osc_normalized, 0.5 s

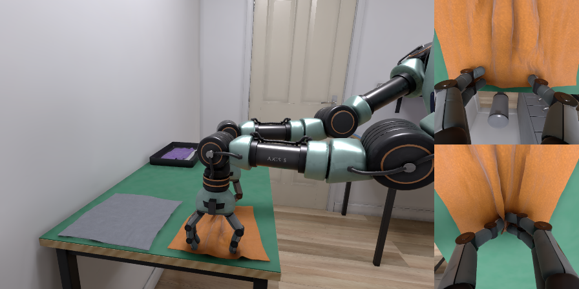R 646 -102 15, 1 0 -100, 100 -3 1, 0, tips 0 -11 143, 12 5 144, -12 6 144. L 646 98 18, 2 0 -100, -100 3 -2, 73, tips 0 46 146, 12 -44 146, -12 -44 146. Base. Camera 564 579 386, 16 -96 -24, -99 -17 2

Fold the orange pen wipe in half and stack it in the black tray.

[0.000, 0.000, 0.000, 0.000, 0.000, 0.000, 1.00, 0.000, 0.000, 0.000, 0.000, 0.000, 0.000, 0.000, 0.000, 0.000, -0.001, -0.002, -0.030, 0.000, 0.000, 0.000, -0.16, 0.000, 0.000, 0.000, 0.000, 0.000, 0.000, 0.000, 0.000, 0.000, 0.000, 0.000, 0.000]
